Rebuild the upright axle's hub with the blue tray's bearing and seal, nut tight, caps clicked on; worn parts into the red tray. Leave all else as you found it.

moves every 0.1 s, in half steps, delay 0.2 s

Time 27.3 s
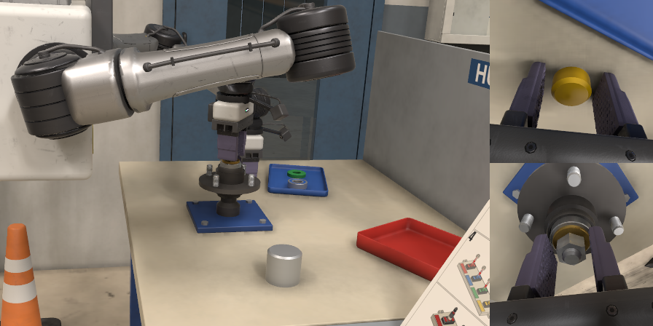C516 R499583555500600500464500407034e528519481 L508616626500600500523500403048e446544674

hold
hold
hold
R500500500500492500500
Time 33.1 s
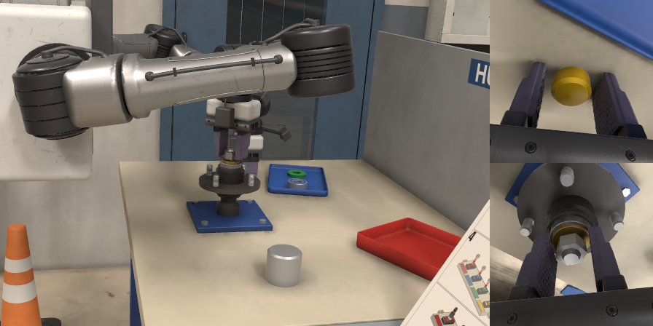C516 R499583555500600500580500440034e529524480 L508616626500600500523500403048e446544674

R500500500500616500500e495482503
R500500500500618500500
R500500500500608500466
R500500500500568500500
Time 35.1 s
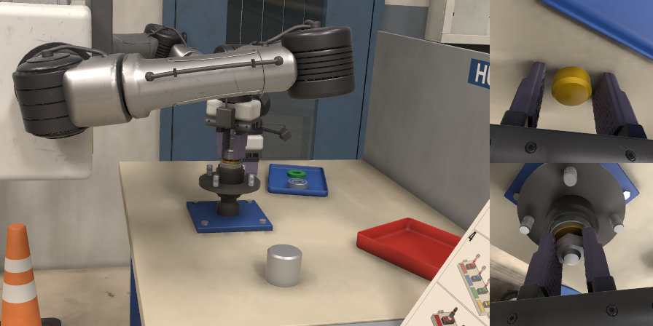C516 R499583555500600500599500484023e530526480 L508616626500600500523500403048e446544674

R500498500500384500500
R500498500500384500500e499506503
R500498500500382500500
R500500500500384500500
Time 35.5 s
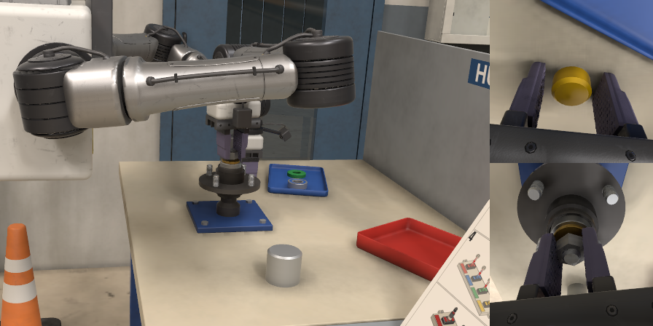C516 R499583555500600500576500565023e530529479 L508616626500600500523500403048e446544674

R500498500500384500500
R500498500500384500500e502508499
R500500500500382500500
R500500500500384500500
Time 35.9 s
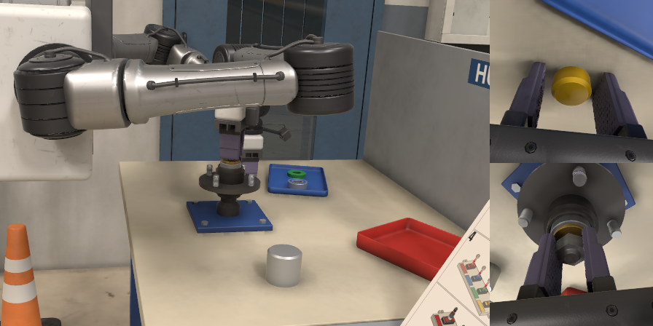C516 R499583555500600500499500600023e530532479 L508616626500600500523500403048e446544674

R500500500500384500500e500504500
R500500500500384500500
R500500500500382500500
R500500500500382500500
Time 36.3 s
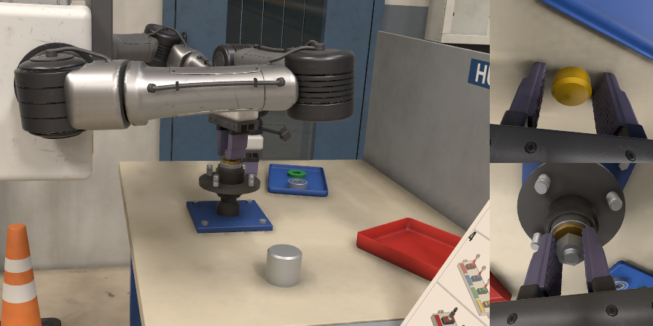C516 R499583555500600500423500564023e531533480 L508616626500600500523500403048e446544674

R500500500500392500500e502506496
R500500500500432500500
hold
R500500500501496502500
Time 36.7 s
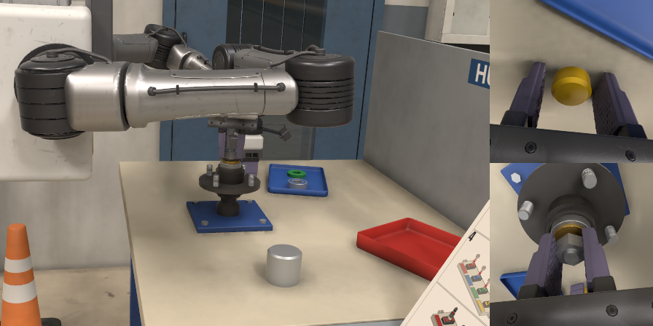C516 R499583555500600500401500488023e531535480 L508616626500600500523500403048e446544674

hold
R500500500500500500500
R500500500500500500511
hold
hold
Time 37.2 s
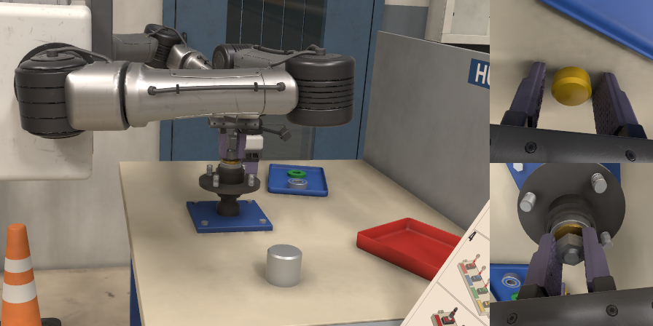C516 R499583555500600500401500484023e531535480 L508616626500600500523500403048e446544674

hold
hold
hold
R500500500500508500500
R500500500500548500500
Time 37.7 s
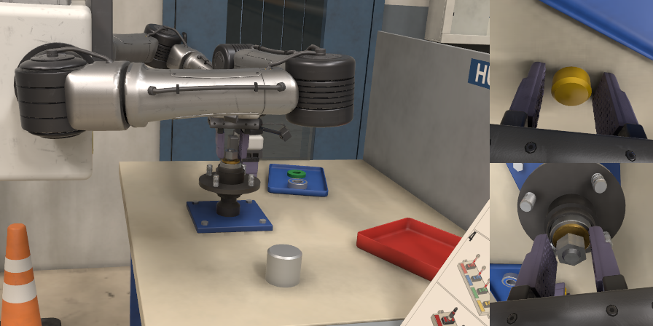C516 R499583555500600500401500484034e531535480 L508616626500600500523500403048e446544674

R500500500500592500500
R500498500500612500500e498488501
R500498500500616500500
R500500500500616500500
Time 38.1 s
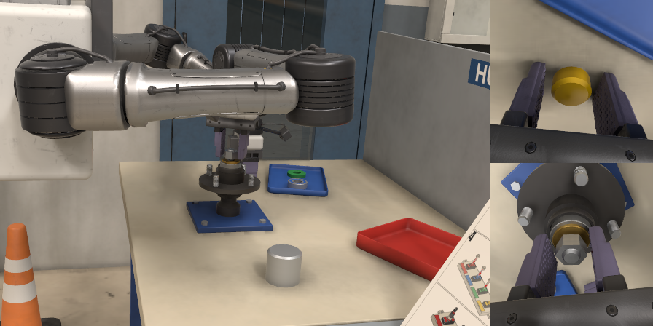C516 R499583555500600500408500540034e531534479 L508616626500600500523500403048e446544674

R500502500500616500500e498488501
R500500500500616500500
R500498500500616500500
R500500500500616500500
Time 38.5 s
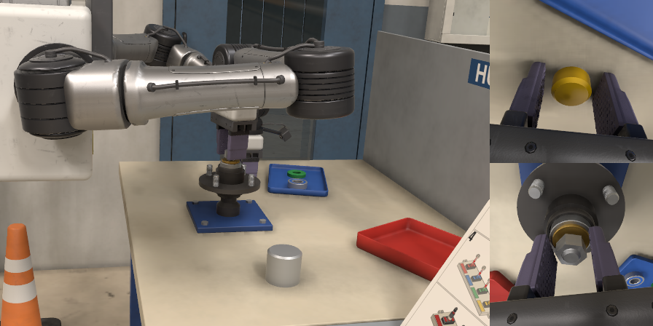C516 R499583555500600500471500596034e530531479 L508616626500600500523500403048e446544674

R500500500500618500500e498486501
R500500500500616500500
R500500500500616500500
R500500500500616500500e499486498
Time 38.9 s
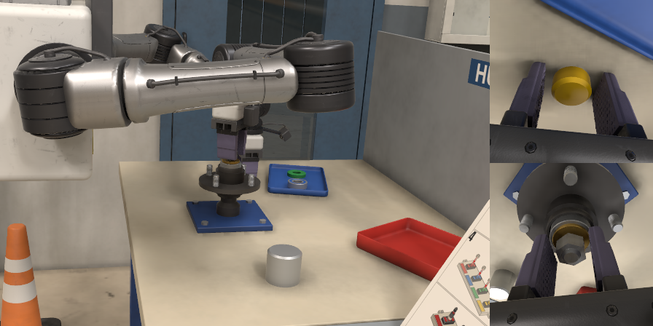C516 R499583555500600500555500584034e530529479 L508616626500600500523500403048e446544674

R500500500500616500500
R500500500500616500500
R500500500500618500500e497484502
R500500500501616502500
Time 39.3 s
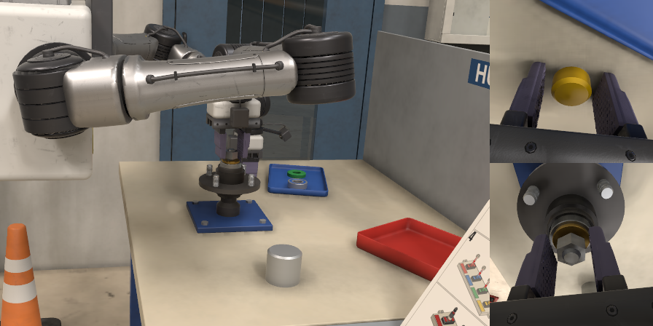C516 R499583555500600500599500512034e530527480 L508616626500600500523500403048e446544674

R500498500501616502500
R500500500498616501500
R500500500498616501500e495480506
R500500500500616500500
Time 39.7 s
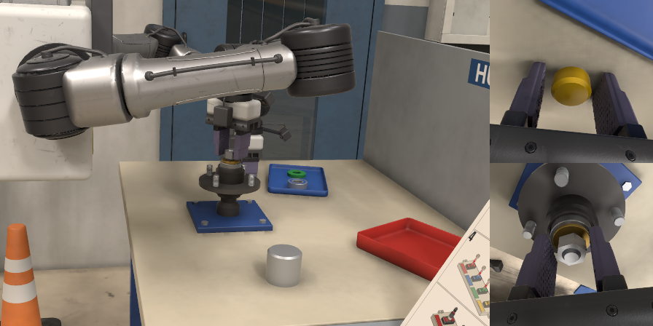C516 R499583555500600500573500431034e529524480 L508616626500600500523500403048e446544674

R500500500502616499500
R500500500500618500500
R500500500500610500466e496480501
R500500500500568500500
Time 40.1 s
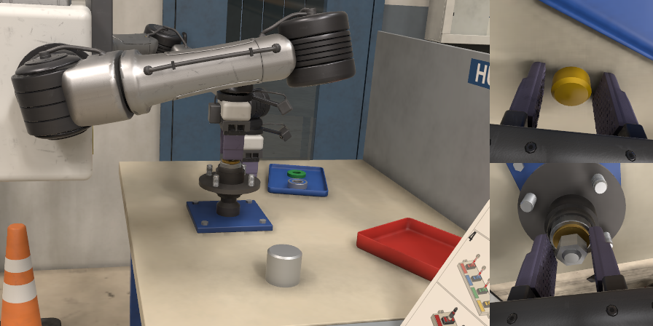C516 R499583555500600500494500400034e528520480 L508616626500600500523500403048e446544674

R500500500500524500500
hold
hold
hold
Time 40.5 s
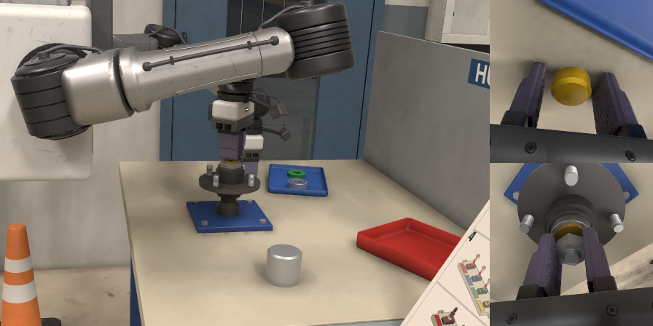C516 R499583555500600500464500407023e528518481 L508616626500600500523500403048e446544674

R500498500500492500500
R500498500500454500500
R500498500500414500500
R500498500500394500500
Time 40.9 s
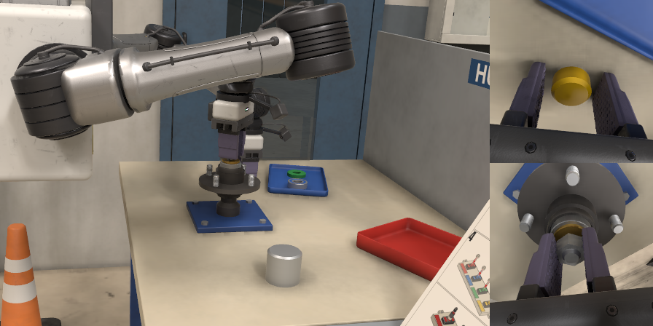C516 R499583555500600500478500402023e528519480 L508616626500600500523500403048e446544674

R500498500500390500500e503512498
R500498500500390500500
R500498500500390500500
R500496500500390500500
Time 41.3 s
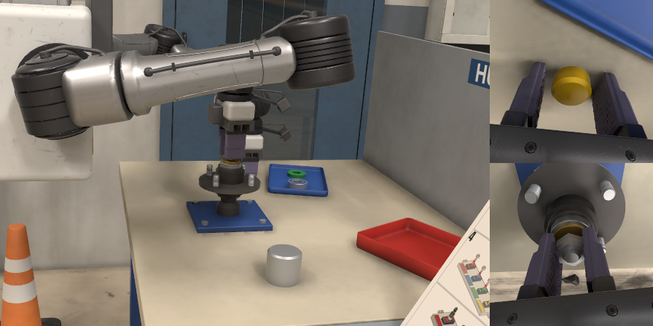C516 R499583555500600500555500417023e529523480 L508616626500600500523500403048e446544674

R500496500500390500500e502508499
R500496500500390500500
R500496500500390500500
R500496500500390500500
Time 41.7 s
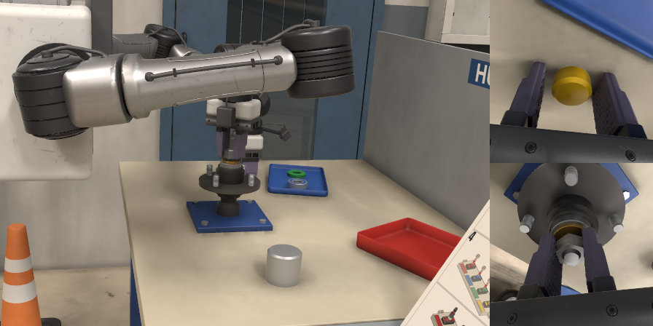C516 R499583555500600500599500484023e530526480 L508616626500600500523500403048e446544674

R500496500500390500500e502506496
R500494500500390500500
R500494500500390500500
R500494500500390500500
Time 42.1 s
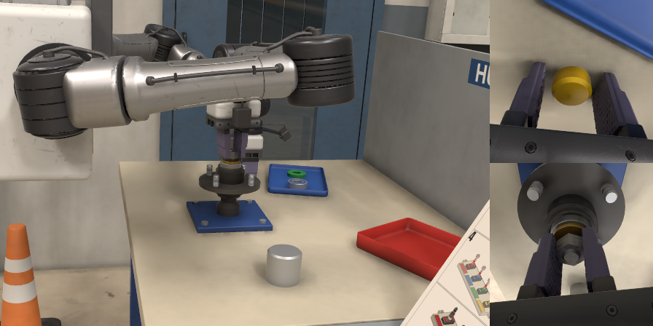C516 R499583555500600500579500562023e530528480 L508616626500600500523500403048e446544674

R500494500500390500500e500502500
R500494500500390500500
R500494500500392500500
R500494500500390500500
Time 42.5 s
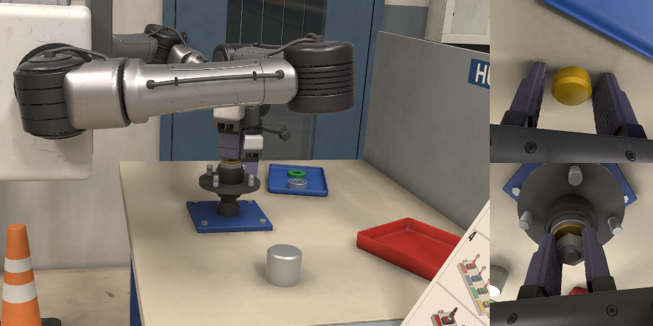C516 R499583555500600500508500600023e530531479 L508616626500600500523500403048e446544674

R500492500500390500500
R500492500500390500500e500502500
R500492500500390500500
R500492500500390500500
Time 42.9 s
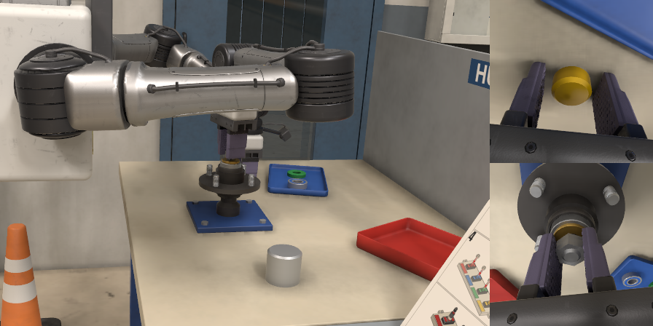C516 R499583555500600500433500574023e531533479 L508616626500600500523500403048e446544674

R500492500500398500500
R500492500500436500500
R500492500500476500500
hold
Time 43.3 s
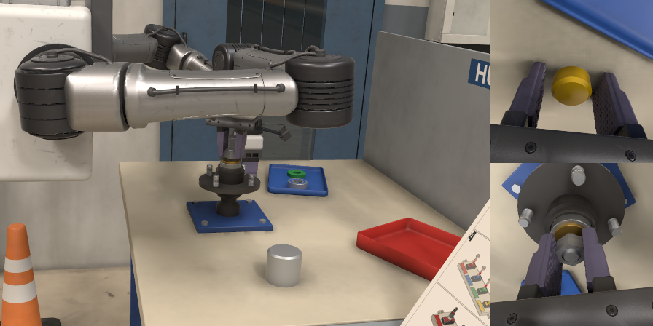C516 R499582555500600500401500515023e531535479 L508616626500600500523500403048e446544674

hold
hold
hold
R500476500500536500500e499476496 L500472500e499484503
R502454499500572500500e497458495 L500444500e492470503
